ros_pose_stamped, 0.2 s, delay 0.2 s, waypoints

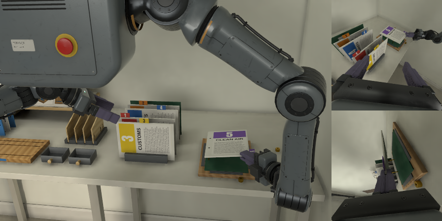R 264 -445 79, 81 57 -11, -6 -11 -99, 4. L 223 -16 238, 39 -73 -56, -88 -47 0, 94. Base. Camera -711 -369 673, 90 17 -41, 17 -98 -4
right_pose: {position: {x: 0.2636, y: -0.4449, z: 0.0795}, orientation: {x: -0.671, y: 0.326, z: -0.321, w: 0.584}}
right_gripper: {position: 0.0042}
left_pose: {position: {x: 0.2235, y: -0.0162, z: 0.2378}, orientation: {x: 0.759, y: -0.453, z: 0.402, w: 0.239}}
left_gripper: {position: 0.0940}
base: {forward: 0.0000, left: 0.0000, turn_left: 0.000}

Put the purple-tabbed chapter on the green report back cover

right_pose: {position: {x: 0.2634, y: -0.4439, z: 0.0570}, orientation: {x: -0.670, y: 0.327, z: -0.317, w: 0.587}}
right_gripper: {position: 0.0000}
left_pose: {position: {x: 0.2238, y: -0.0160, z: 0.2381}, orientation: {x: 0.759, y: -0.453, z: 0.402, w: 0.239}}
base: {forward: 0.0000, left: 0.0002, turn_left: 0.000}
